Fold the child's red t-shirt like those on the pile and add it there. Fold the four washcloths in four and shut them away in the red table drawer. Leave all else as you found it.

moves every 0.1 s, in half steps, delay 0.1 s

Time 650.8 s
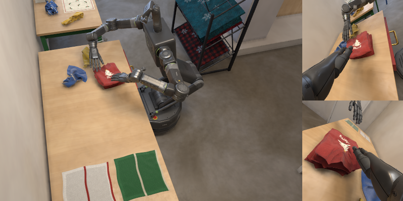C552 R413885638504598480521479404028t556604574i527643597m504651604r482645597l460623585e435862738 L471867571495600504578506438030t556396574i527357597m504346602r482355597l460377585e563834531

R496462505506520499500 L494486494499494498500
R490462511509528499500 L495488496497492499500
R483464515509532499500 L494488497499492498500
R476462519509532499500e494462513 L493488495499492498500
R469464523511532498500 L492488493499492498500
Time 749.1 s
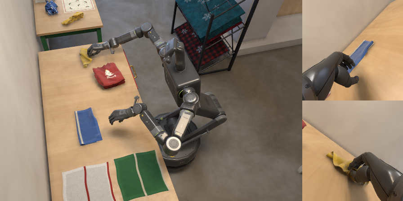C552 R394894673441579485423439480000t513547621i525555625m504560626r487552622l472553610e512840695 L461876501474597500597526498033t515477625i521429625m504429625r487428622l472426609e547847439

Re504506500
Rr500498500
R504498500e504506500
Re505510501 Le501498502
hold
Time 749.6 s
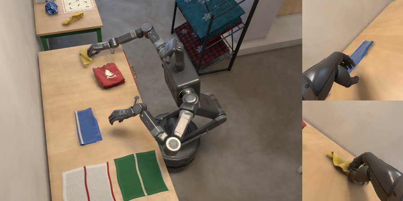C552 R394894673440579485424439480000t513547621i525555625m504560627r487551622l473552610e512841695 L461876501474597500597526498033t515477625i521429625m504429625r487428622l472426609e547848439

hold
Re503512498
hold
Re504514500 Le498502501
hold
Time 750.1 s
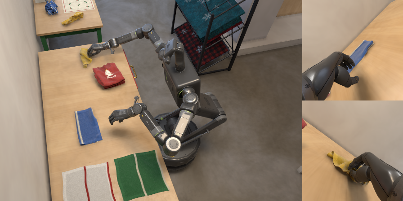C552 R395894673441579485423439480000t513547621i525555625m504560627r487550622l473552610e513843695 L461876501474597500597526498033t515477625i521429625m504429625r487428622l472426609e547848439

Re504516500
hold
Re504516500
hold
Re504514500
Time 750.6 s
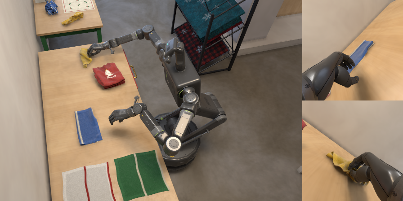C552 R395894674441579485423439480000t513547621i525555625m504560627r487550622l473552610e514846695 L461876501474597500597526498033t515477625i521429625m504429625r487428622l472426609e547848439

hold
Re504512500
hold
Re504512500
hold
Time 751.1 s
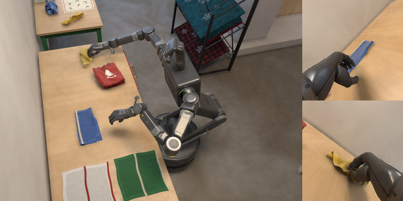C552 R395894674441579485423439480000t513547621i525555625m504560627r487550622l473552610e515849695 L461876501474597500597526498033t515477625i521429625m504429625r487428622l472426609e547848439

Re502512499
hold
Re502512499
hold
Re502512499
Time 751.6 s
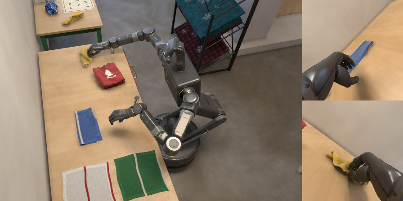C552 R395894674441579485423439480000t513547621i525555625m504560627r487550622l473552610e516850695 L461876501474597500597526498033t515477625i521429625m504429625r487428622l472426609e547848439

hold
R501492497502500499500
R501486497502500496500
R498480492501500495500
R497478490502500492500e488464500
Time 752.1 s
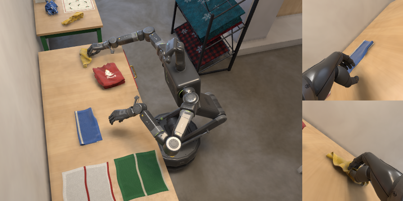C552 R394893673442580486422440480000t513547621i525555625m504560627r487550622l473552610e515850695 L461876501474597500597526498033t515477625i521429625m504429625r487428622l472426609e547848439

R498474497502502492500e488462500
R501474502502502492500e491464501
R503476501500502493500e494472501
R503480501500502493500e494482501
R500478500501502490500e496488500
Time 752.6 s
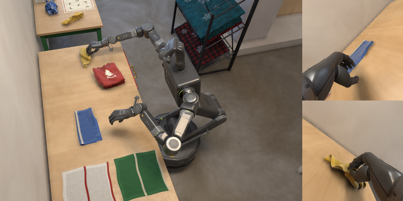C552 R394888673448584488418446480000t513547621i525555625m504560627r487550622l473552610e513840695 L461876501474597500597526498033t515477625i521429625m504429625r487428622l472426609e547848439

R498472501503502489500e496490500
R498472501503504489500e495490499
R499474498502504492500e495492499
R499482498501502495500e496496500
R501490497e497500499
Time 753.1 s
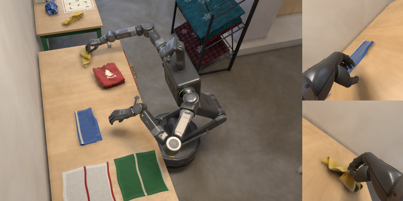C552 R393883673454588490414453481000t513547621i525555625m504560627r487550622l473552610e512838695 L461876501474597500597526498033t515477625i521429625m504429625r487428622l472426609e547848439

Re496500500
R502494499500500500500
hold
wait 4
Rt505520490i495485493m501488495r500502500l500502500
Rt503503499i496494497m500493497r500505500l500505500
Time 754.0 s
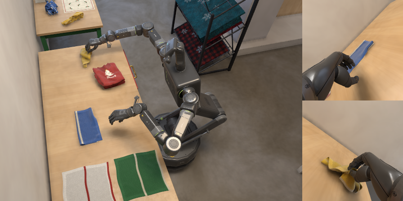C552 R393883673454588490414453481000t513547621i525555625m504560627r487550622l473552610e512838695 L461876501474597500597526498033t515477625i521429625m504429625r487428622l472426609e547848439

Rt502491503i497501500m500497499r500508500l500507500
Rt502488503i497502500
Rt503488503i497501499m501497498l500504500
Rt502491502i497503500m501500499r500502500l500503500
Rt500495500i499504500m500503500r500503500l500504500
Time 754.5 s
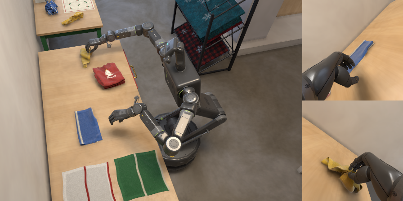C552 R393883673454589490414453481007t515535624i521557625m504557625r487558622l472560610e512838695 L461876501474597500597526498033t515477625i521429625m504429625r487428622l472426609e547848439

Rt500499499m500504500
hold
Rt500501500m500501500
hold
hold
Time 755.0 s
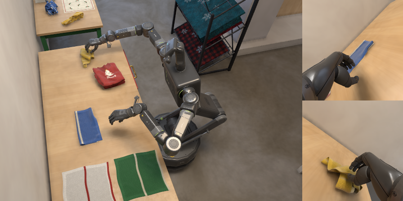C552 R393883673454589490414453481013t515533624i521561625m504561625r487561622l472563610e512838695 L461876501474597500597526498033t515477625i521429625m504429625r487428622l472426609e547848439

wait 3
R501502497
R496506498
R496508498
R496506498
hold
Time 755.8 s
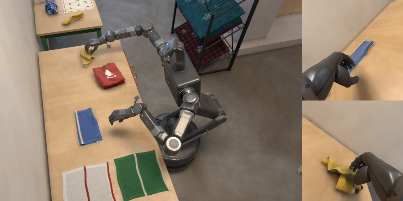C552 R392884673454588490414453481013t515533624i521561625m504561625r487561622l472563610e510839694 L461876501474597500597526498033t515477625i521429625m504429625r487428622l472426609e547848439

hold
hold
Rt500503499i500499500r500496500l500495500
R502498499t500508498i500496499m500498499r500495500
Rt500501500i500499500m500499500r500497500l500497500
Rt501510497i500495498m500497499r500498500l500498499
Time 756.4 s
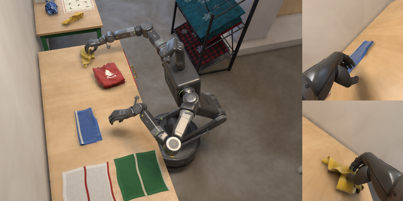C552 R392885673454588490414453481007t515537623i521558625m504560625r487557622l472559610e510839694 L461876501474597500597526498033t515477625i521429625m504429625r487428622l472426609e547848439

R503498498t502519492i500490496m500495498r500498500
Rt500498500i500501500m500501500r500500499l500501500
Rt500505498i500497499m500499500r500499499l500499500
Rt501513495i499491497m500498499
Rt502520491i499489496m500495498
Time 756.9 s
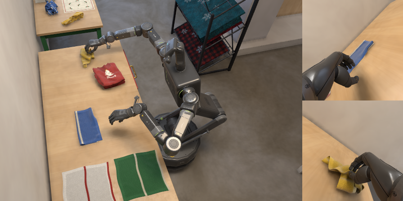C552 R392885673455589490414453481001t516542622i521557624m504558624r487556621l472558609e510839694 L461876501474597500597526498033t515477625i521429625m504429625r487428622l472426609e547848439

Rt502518492m500496498r500499500
Rt504522488i499485494m500494498l500499500
Rt504520489r500498500
R504496500t504522487i500485493m501492497l500498500
Rt505522488i500483493
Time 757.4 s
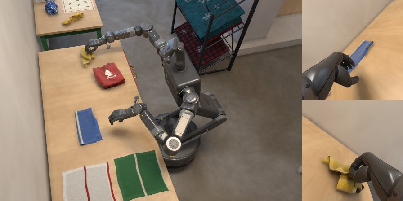C552 R392885673455589490414453481000t515550619i520555624m503556624r487554621l472556609e510839694 L461876501474597500597526498033t515477625i521429625m504429625r487428622l472426609e547848439

Rt505522487
Rm501491496r500499500
Rt504521488m501490496r500498501l500499500
hold
hold
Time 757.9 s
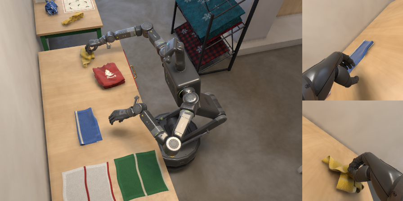C552 R392885673454588490414453481000t516552619i525551623m504557624r487552621l472554609e511839694 L461876501474597500597526498033t515477625i521429625m504429625r487428622l472426609e547848439

R503492498t504521487m500489495l501499500
R503488498i494486493
R503482501
R502478499i494489495m501488495r500499500l500499500
R502476499t503515490i495493497
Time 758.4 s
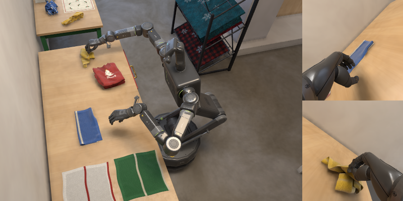C552 R392883673455589490414453481000t516559616i523546622m504554624r487551622l473553609e511838694 L461876501474597500597526498033t515477625i521429625m504429625r487428622l472426609e547848439

R503476498i496491495
R502480499t506513492i499488494
R502482499
hold
Rl500499500
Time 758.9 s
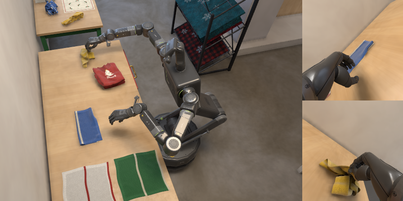C552 R392879673454588490414453481000t514560615i522547622m504552624r487550622l472552609e511838695 L461876501474597500597526498033t515477625i521429625m504429625r487428622l472426609e547848439

hold
Rt505512492
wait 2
R494468482498492508500
R484442468495486519500
R480422461492484526500r500499500
R480422465492488526500
